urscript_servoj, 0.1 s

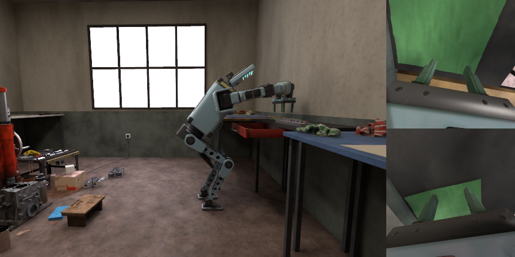R joints 139 3 -93 41 -80 98 -47, 674 -71 883, 0 0 -100, -100 7 0, 59. L joints 137 10 -88 43 94 -100 -60, 688 138 881, 0 -1 -100, -100 6 0, 61. Torso joints 239. Base. Camera -212 -1764 921, 3 99 -11, 100 -3 0
servoj([2.4335, 0.0467, -1.6305, 0.7163, -1.3888, 1.7030, -0.8259]) # right
rq_move(119) # right
servoj([2.3895, 0.1817, -1.5275, 0.7592, 1.6456, -1.7405, -1.0402]) # left
rq_move(114) # left
set_torso([0.239])
set_base([0.000, 0.000, 0.0000])

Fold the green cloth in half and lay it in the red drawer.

servoj([2.4341, 0.0485, -1.6302, 0.7202, -1.3886, 1.7028, -0.8237]) # right
servoj([2.3898, 0.1832, -1.5273, 0.7627, 1.6458, -1.7407, -1.0381]) # left
set_base([0.007, 0.003, 0.0032])
